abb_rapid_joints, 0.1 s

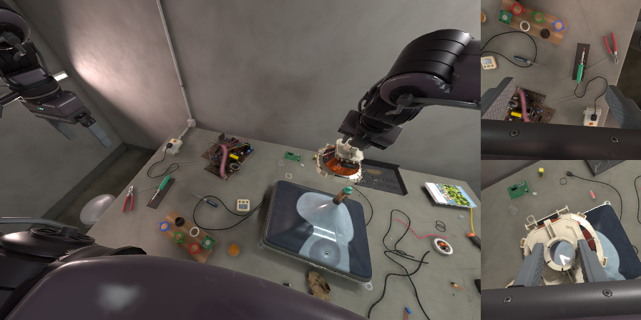R joints 134 37 -123 109 -75 0 0, 555 -218 576, 46 -20 -86, -41 -91 0, 39. L joints 13 137 -18 107 -74 44 99, 335 508 616, 0 0 -100, 0 100 0, 110. Torso joints 868. Base. Head 15 50. Camera 131 22 914, 62 17 -77, 26 -97 0
T_ROB_R: MoveAbsJ [133.9,37.2,-122.6,109.1,-75.4,0.3,0.3], vmax, fine, tool0;
T_ROB_R: g_MoveTo 39.3;
T_ROB_L: MoveAbsJ [12.9,137.4,-18.2,106.5,-74.1,43.7,99.5], vmax, fine, tool0;
T_ROB_L: g_MoveTo 110.0;
Set_torso [868.0];
Set_base [0.0,0.0,0.0];
Set_head [15.0,50.0];

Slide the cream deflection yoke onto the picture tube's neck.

T_ROB_R: MoveAbsJ [139.7,43.9,-127.3,116.7,-75.0,0.3,-0.7], vmax, fine, tool0;
T_ROB_R: g_MoveTo 31.2;
T_ROB_L: MoveAbsJ [12.6,137.3,-18.3,106.2,-74.0,43.6,99.3], vmax, fine, tool0;
Set_base [0.0,-0.1,0.0];
